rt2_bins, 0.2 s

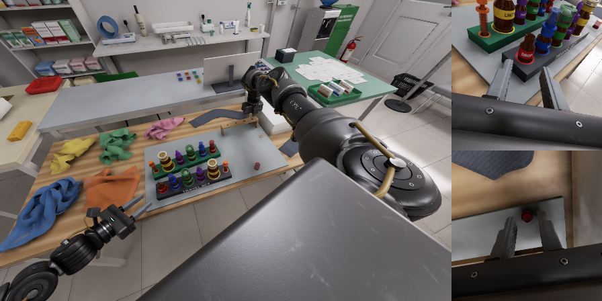R 612 -589 41, 3 -1 -100, -27 -96 0, 30. L 462 82 76, 37 -88 -31, -92 -38 0, 39. Base. Head -36 51. Camera 112 -45 637, 51 -37 -78, -59 -81 0

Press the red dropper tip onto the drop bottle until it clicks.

0 128 128 124 128 128 128 186 128 128 128 128 128 128 165 128 128 128 128 128
